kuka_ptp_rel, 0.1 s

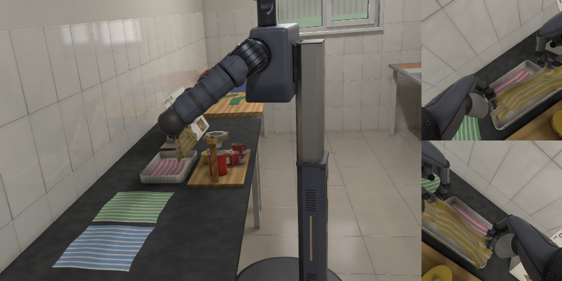R joints 78 52 -106 117 34 -50 75, 496 -146 193, -1 8 -100, 96 27 1, 0, tips 19 44 122, 26 56 126, 7 53 124, -10 43 56, -22 42 51. L joints 52 30 -80 118 19 -84 90, 468 27 195, 2 -18 -98, -100 -7 -1, 0, tips 16 -43 122, 22 -57 125, 8 -54 124, -10 -43 56, -22 -42 51. Torso joints 843. Base. Camera -293 1540 706, 35 -88 -31, -94 -34 -8

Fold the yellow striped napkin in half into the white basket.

R: PTP_REL {A1 -0.56, A2 -0.50, A3 -0.02, A4 -0.88, A5 -0.39, A6 0.58, A7 -0.13}
L: PTP_REL {A1 -0.41, A2 0.06, A3 -0.09, A4 -0.71, A5 -0.46, A6 0.66, A7 0.04}
